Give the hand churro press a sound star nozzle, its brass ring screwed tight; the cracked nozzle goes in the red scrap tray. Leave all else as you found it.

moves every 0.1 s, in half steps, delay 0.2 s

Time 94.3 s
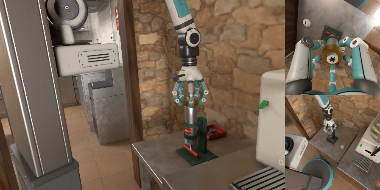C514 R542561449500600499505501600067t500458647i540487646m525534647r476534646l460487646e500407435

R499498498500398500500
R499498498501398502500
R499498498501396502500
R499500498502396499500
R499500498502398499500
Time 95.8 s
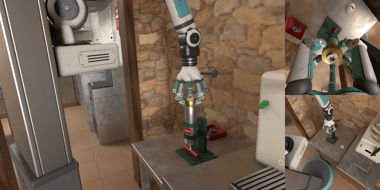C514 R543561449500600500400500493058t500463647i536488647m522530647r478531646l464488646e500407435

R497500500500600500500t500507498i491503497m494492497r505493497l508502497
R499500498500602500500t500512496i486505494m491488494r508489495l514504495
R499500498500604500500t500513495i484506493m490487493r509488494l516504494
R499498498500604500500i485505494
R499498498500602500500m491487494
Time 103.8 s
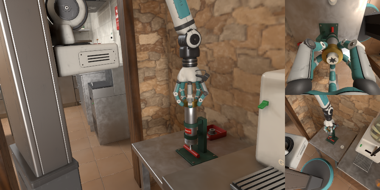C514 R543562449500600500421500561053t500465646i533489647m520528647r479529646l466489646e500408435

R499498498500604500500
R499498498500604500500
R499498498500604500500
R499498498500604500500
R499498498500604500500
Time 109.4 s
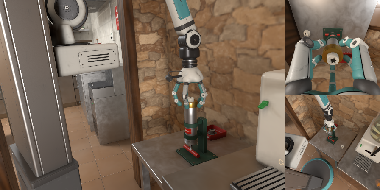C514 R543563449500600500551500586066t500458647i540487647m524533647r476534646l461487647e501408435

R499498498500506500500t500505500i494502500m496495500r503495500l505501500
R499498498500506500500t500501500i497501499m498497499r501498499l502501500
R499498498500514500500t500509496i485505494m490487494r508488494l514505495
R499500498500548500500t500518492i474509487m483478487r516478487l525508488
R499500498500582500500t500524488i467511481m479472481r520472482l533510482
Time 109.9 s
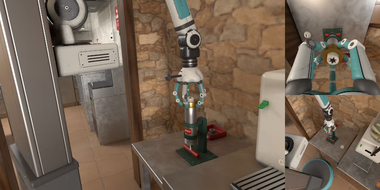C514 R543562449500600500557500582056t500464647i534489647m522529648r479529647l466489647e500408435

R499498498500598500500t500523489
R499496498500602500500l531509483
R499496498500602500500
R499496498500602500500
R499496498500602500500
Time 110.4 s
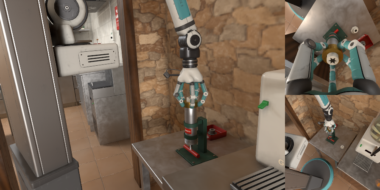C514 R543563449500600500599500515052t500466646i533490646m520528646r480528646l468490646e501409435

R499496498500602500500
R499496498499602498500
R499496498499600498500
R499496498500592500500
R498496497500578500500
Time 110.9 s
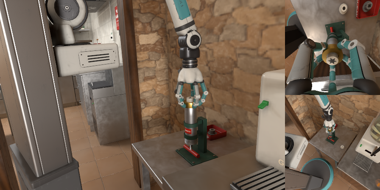C514 R543563449500600500568500426052t500466646i533490646m520528646r480528646l468490646e501409435

R498496497500562500500
R499496498500550500500
R499496498500542500500
R499496498500538500500
R499496498500540500500
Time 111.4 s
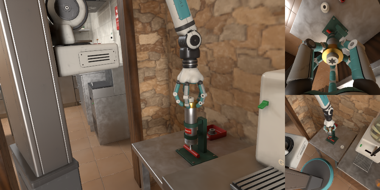C514 R543563449500600500511500401052t500466646i533489646m521527646r481528646l468490646e501409435

R499496498500540500500i468513482m477475482r516472483l531506483
R498496497500534500500m475476482l532503483
R499496498500524500500i470517482m473478482r512470483l533501483
R499496498498518501500i471519482r511469484l533499483
R499496498498518501500i471520482m471479482r510468484l533498483
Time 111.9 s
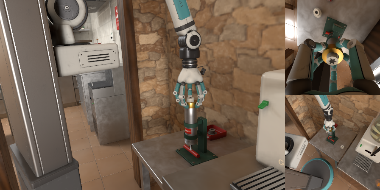C514 R543563449500600501479501402052t500466646i531485646m525524646r485530646l467494646e501409435

R499496498500518500500i471521482m471480482r509468484l534497483
R499498498500498500500
Ri472523482m470481482r508467483l535495482
hold
hold
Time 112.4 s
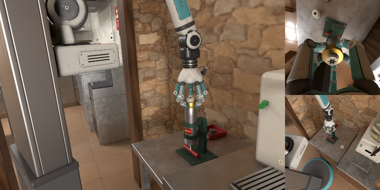C514 R543563449500600500476500403052t500466646i531486646m523525646r483530646l467493646e501409435

Ri473522482m471480482r509467483l535495482
Rt500517493i476515487m479481488r511475488l529500487
R497498500500504500500t500506498i492506497m492494497r503491497l510500497
Rt500499500i500500501m500501500r500500501l500500501
R497498500500502500500i501500500r499500500l500499500
R499498498500500500500t500499500m500501500r499500500l500499500
R499500498500498500500i500501499l500499499
R499498498500498500500t500498499i502500499m500502499r498501499l498498499
R499498498500498500500t500493500i507500500m502507500r494505500l494495500
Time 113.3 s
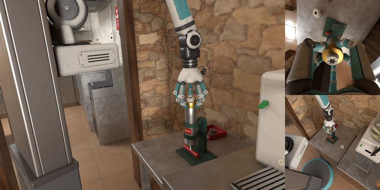C514 R543563449500600500478500403057t500464646i533485647m525527647r482532647l465493647e501409435

R499496498500496500500t500489500i513499500m504512499r490508499l489493500
R497480500500498500500t500488500i513499500m505512500r490509500l489494500
R497462500t500489500i511498500m505510500r492508500l490495500
R498442497500502500500
R498426497500504500500
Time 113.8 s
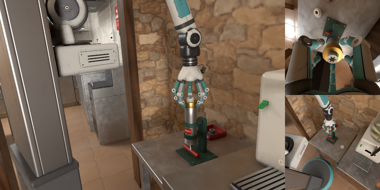C514 R543560449500600500480500402079t500452646i545484646m529538646r473539646l454486646e500407435

R489416495500504500500r498501500
R477414492500504500500i501500500m500501500r499500500
R466422487
R460436485500502500500
R458448486500504500500
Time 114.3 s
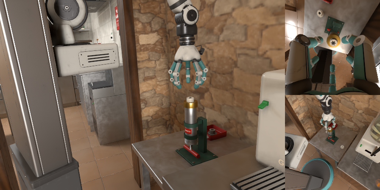C514 R539539448500600500477500403089t500447646i550483646m531542646r469543646l450484646e485395430

R461458486
R469466488500502503500
R477474489
R488486494
R495496496
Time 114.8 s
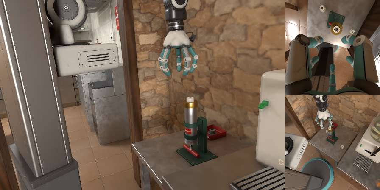C514 R529527444500600500474500403089t500447646i550483646m531542646r469543646l450484646e468387424

hold
hold
hold
hold
hold
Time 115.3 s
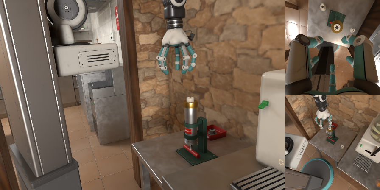C514 R528526444500600500474500403089t500447646i550483646m531542646r469543646l450484646e465386423

hold
hold
hold
hold
hold
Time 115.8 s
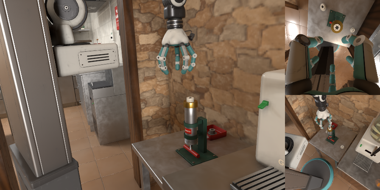C514 R528526444500600500474500403089t500447646i550483646m531542646r469543646l450484646e466386423

done
